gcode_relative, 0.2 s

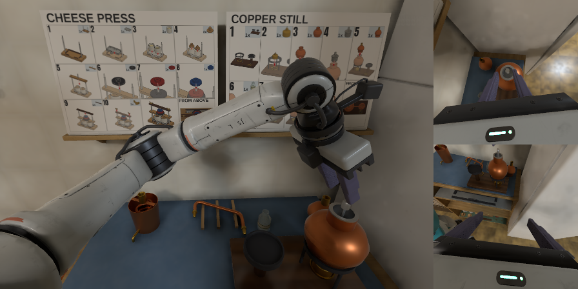R 316 -322 1131, 51 46 -73, 67 -74 0, 128. L 559 44 1127, 44 -32 -84, -59 -81 -1, 40. Base. Head 37 26. Camera 143 56 1391, 71 54 -44, 60 -80 0

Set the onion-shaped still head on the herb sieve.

T2 G91 G1 X21.4 Y11.2 Z7.7 A-0.4 B-0.1 C2.5 S51.6
